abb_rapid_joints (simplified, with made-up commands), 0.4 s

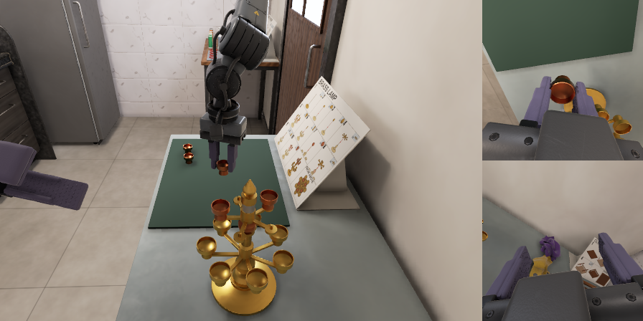R joints -38 12 3 134 -22 -11 -41, 398 -170 430, 89 42 -17, 38 -48 79, 94. L joints 60 48 -108 109 -56 -31 -111, 312 235 192, 0 0 -100, 97 25 0, 32. Torso joints 726. Base. Camera 651 -263 597, -42 72 -55, 85 52 3
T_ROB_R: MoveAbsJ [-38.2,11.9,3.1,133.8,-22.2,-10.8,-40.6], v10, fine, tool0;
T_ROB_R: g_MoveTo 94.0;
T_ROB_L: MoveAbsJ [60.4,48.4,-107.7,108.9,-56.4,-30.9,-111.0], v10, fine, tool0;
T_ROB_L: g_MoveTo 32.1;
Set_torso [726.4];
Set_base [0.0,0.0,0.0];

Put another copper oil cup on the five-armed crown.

T_ROB_R: MoveAbsJ [-38.2,12.0,3.1,133.8,-22.2,-10.8,-40.5], v10, fine, tool0;
T_ROB_L: MoveAbsJ [66.9,37.6,-102.0,104.3,-68.8,-24.0,-101.2], v300, fine, tool0;
T_ROB_L: g_MoveTo 23.4;
Set_base [0.0,-0.1,0.0];
